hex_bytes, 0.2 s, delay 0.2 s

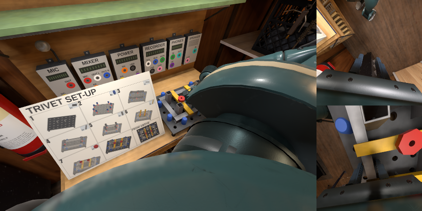R 198 489 409, 0 100 0, -49 0 87, 38. L -386 334 -151, 0 100 1, -25 1 -97, 36. Base. Head -49 48. Camera 552, 0 74 67, 100 0 0

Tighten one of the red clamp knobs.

828822734800800800A87800800800800800800ACA800800800800800
